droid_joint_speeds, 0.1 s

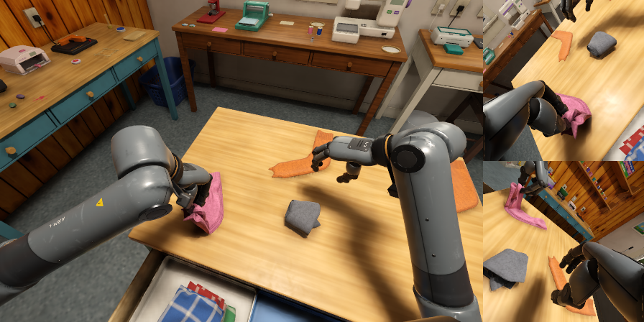R joints -5 24 13 139 53 -91 -29, 452 -273 234, 19 1 -98, 68 72 14, 45, tips 17 16 123, 26 78 124, 6 77 125, -13 40 66. L joints 29 46 -42 140 46 -94 34, 407 66 217, -18 16 -97, -73 64 24, 0, tips 15 -35 124, 24 -51 124, 6 -51 126, -14 -43 57. Torso joints 592. Base. Head -7 49. Camera 128 -10 679, 65 -8 -75, -12 -99 0

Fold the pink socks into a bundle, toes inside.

[0.00, 0.00, 0.00, 0.00, 0.00, 0.00, 0.00, 0.52, 0.000, 0.000, 0.000, 0.000, 0.000, 0.000, 0.000, 0.000, 0.000, 0.000, 0.000, 0.000, 0.10, -0.14, -0.06, -0.17, -0.17, -0.10, 0.34, 1.00, 0.000, 0.000, 0.000, 0.000, 0.000, 0.000, 0.000, 0.000, 0.000, 0.000, 0.000, 0.000, 0.000, 0.000, 0.000, 0.00, 0.00, 0.00]
